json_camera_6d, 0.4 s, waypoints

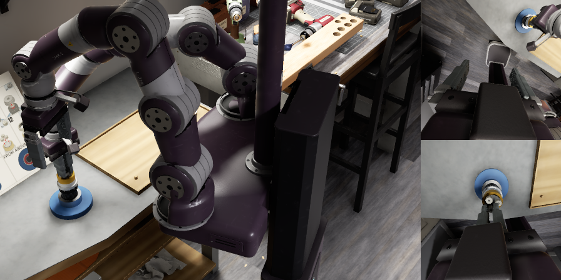R -390 80 1725, 2 77 64, 65 -50 58, 13. L -344 17 1404, 1 77 64, 36 -60 71, 94. Base. Camera 1309, -1 -77 -64
{"right": {"position": [-0.390, 0.080, 1.725], "rotation": [-0.762, -0.406, 0.505, 0.648, -0.497, 0.577], "gripper": 0.013}, "left": {"position": [-0.344, 0.017, 1.404], "rotation": [-0.933, -0.222, 0.283, 0.360, -0.603, 0.712], "gripper": 0.094}, "base": [0.000, 0.000, 0.000]}

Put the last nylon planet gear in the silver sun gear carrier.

{"right": {"position": [-0.389, 0.080, 1.725], "rotation": [-0.762, -0.404, 0.507, 0.648, -0.493, 0.581], "gripper": 0.028}, "left": {"position": [-0.344, 0.017, 1.405], "rotation": [-0.933, -0.223, 0.283, 0.360, -0.602, 0.713], "gripper": 0.094}, "base": [0.000, 0.000, 0.000]}
